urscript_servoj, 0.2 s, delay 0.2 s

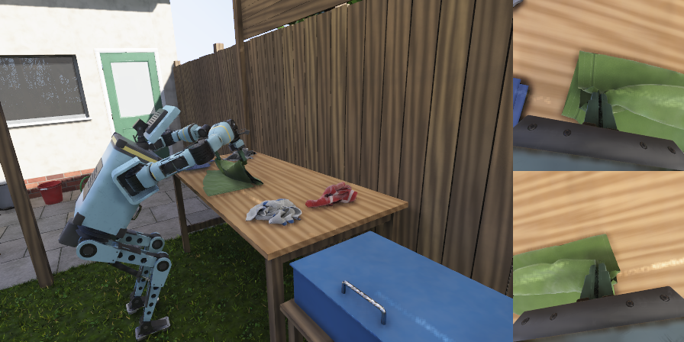R joints 150 33 -94 78 92 -87 46, 669 -215 377, 37 0 -93, -2 -100 0, 4. L joints 142 30 -91 84 85 -85 53, 659 162 317, 36 -1 -93, -2 -100 1, 3. Torso joints 246. Base. Camera -40 -1702 776, 45 85 -28, 87 -48 -6
servoj([2.6104, 0.5789, -1.6421, 1.3620, 1.5982, -1.5205, 0.7977]) # right
rq_move(247) # right
servoj([2.4708, 0.5316, -1.5845, 1.4698, 1.4903, -1.4804, 0.9203]) # left
rq_move(249) # left
set_torso([0.246])
set_base([0.000, 0.000, 0.0000])

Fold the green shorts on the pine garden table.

rq_move(255) # right
servoj([2.4533, 0.4692, -1.5768, 1.3240, 1.4814, -1.4686, 0.8365]) # left
rq_move(254) # left
set_base([-0.027, 0.000, -0.0019])
